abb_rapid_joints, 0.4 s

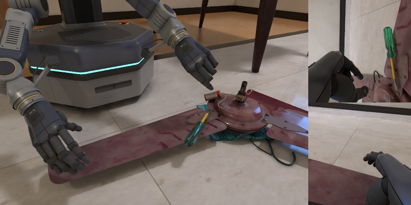R joints -22 5 43 56 68 -39 -54, 489 -165 88, 18 56 -81, 98 -10 14, 96, tips 15 -28 114, 21 121 115, 4 122 116, -13 122 112, -29 119 91. L joints -68 55 129 81 -141 21 21, 510 195 175, 34 58 -74, -89 45 -6, 7, tips 15 -31 125, 15 -63 126, 7 -43 74, -10 -40 66, -21 -39 60. Torso joints 46. Camera 880 -194 422, -74 43 -52, 49 87 1
T_ROB_R: MoveAbsJ [-21.7,5.2,42.8,55.9,67.7,-39.2,-54.4], vmax, fine, tool0;
T_ROB_R: g_MoveTo 96.0;
T_ROB_R: Set_thumb [14.9,-27.5,113.9];
T_ROB_R: Set_index [20.8,120.8,114.9];
T_ROB_R: Set_middle [3.6,121.7,116.1];
T_ROB_R: Set_ring [-12.6,122.0,111.6];
T_ROB_R: Set_little [-28.8,118.5,90.9];
T_ROB_L: MoveAbsJ [-68.1,54.7,129.1,80.8,-141.3,20.6,20.8], vmax, fine, tool0;
T_ROB_L: g_MoveTo 6.9;
T_ROB_L: Set_thumb [15.4,-31.0,124.5];
T_ROB_L: Set_index [15.2,-62.6,125.8];
T_ROB_L: Set_middle [6.6,-43.3,74.2];
T_ROB_L: Set_ring [-9.6,-40.0,66.0];
T_ROB_L: Set_little [-21.0,-39.4,59.6];
Set_torso [45.8];

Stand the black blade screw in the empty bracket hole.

T_ROB_R: MoveAbsJ [-23.8,-3.7,40.3,72.6,63.6,-42.2,-39.3], vmax, fine, tool0;
T_ROB_R: Set_thumb [14.8,-27.8,113.7];
T_ROB_R: Set_index [20.7,120.2,115.2];
T_ROB_R: Set_middle [3.7,121.7,116.6];
T_ROB_R: Set_ring [-12.6,122.1,111.6];
T_ROB_R: Set_little [-28.9,118.6,90.8];
T_ROB_L: MoveAbsJ [-68.1,54.6,129.0,80.6,-141.2,20.5,20.7], vmax, fine, tool0;
T_ROB_L: g_MoveTo 7.6;
T_ROB_L: Set_thumb [15.5,-30.6,124.6];
T_ROB_L: Set_index [15.0,-62.5,125.7];
T_ROB_L: Set_middle [6.6,-43.5,73.6];
T_ROB_L: Set_ring [-9.7,-40.6,65.4];
T_ROB_L: Set_little [-20.8,-39.4,59.7];
